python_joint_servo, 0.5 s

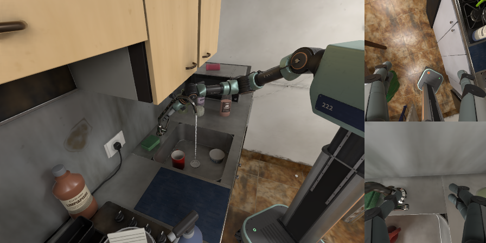R joints 8 53 80 -154 61 -46, 543 -667 241, 45 -46 -76, -71 -71 1, 94, tips 0 -56 146, 12 55 147, -12 55 147. L joints 27 125 143 -62 75 -21, 327 330 543, 25 9 -96, 42 -91 2, 126, tips 0 75 145, 12 -74 147, -12 -74 147. Torso joints 818. Camera 787 232 813, -29 -78 -56, -93 36 -3
right.servo_j([0.132, 0.927, 1.405, -2.695, 1.062, -0.804])
right.gripper.move(0.094)
right.move_thumb(0.000, -0.056, 0.146)
right.move_index(0.012, 0.055, 0.147)
right.move_middle(-0.012, 0.055, 0.147)
left.servo_j([0.465, 2.178, 2.495, -1.083, 1.307, -0.361])
left.gripper.move(0.126)
left.move_thumb(0.000, 0.075, 0.145)
left.move_index(0.012, -0.074, 0.147)
left.move_middle(-0.012, -0.074, 0.147)
torso.move(0.818)

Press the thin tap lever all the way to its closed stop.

right.servo_j([0.109, 0.921, 1.385, -2.699, 1.023, -0.800])
right.move_index(0.012, 0.055, 0.146)
right.move_middle(-0.012, 0.055, 0.146)
